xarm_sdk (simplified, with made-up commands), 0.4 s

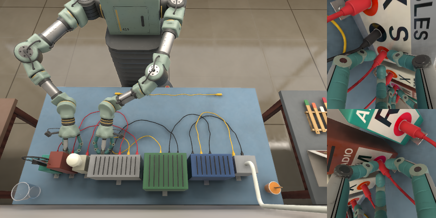R 702 -306 55, 80 0 -60, -60 0 -80, 17, tips 0 -14 145, 16 7 146, -17 7 146. L 701 -149 56, 79 -17 -58, 61 24 76, 24, tips 0 20 147, 17 -10 146, -18 -11 146. Base. Camera 914 150 1007, -44 1 -90, 0 100 1
right.set_servo_cartesian([702.4, -306.1, 55.5, -127.0, 0.0, -89.9])
right.set_gripper_position(104)
right.move_thumb(0.0, -14.2, 144.5)
right.move_index(16.0, 7.1, 145.8)
right.move_middle(-16.9, 7.3, 145.9)
left.set_servo_cartesian([700.8, -149.2, 55.8, 127.7, 17.2, 90.6])
left.set_gripper_position(146)
left.move_thumb(0.0, 19.6, 146.5)
left.move_index(16.9, -10.5, 146.0)
left.move_middle(-18.1, -11.0, 146.2)
base.move(0.0, 0.0, 0.0)

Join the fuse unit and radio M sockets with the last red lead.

right.set_servo_cartesian([699.1, -306.3, 56.2, -127.1, 0.0, -89.9])
right.set_gripper_position(139)
right.move_thumb(0.0, -18.2, 146.1)
right.move_index(16.6, 9.5, 146.6)
right.move_middle(-17.5, 9.7, 146.7)
left.set_servo_cartesian([696.8, -150.1, 55.5, 127.8, 17.2, 90.6])
left.set_gripper_position(159)
left.move_thumb(0.0, 20.1, 146.4)
left.move_index(20.2, -12.8, 147.0)
left.move_middle(-17.1, -10.0, 146.2)
base.move(0.3, 0.0, 0.0)
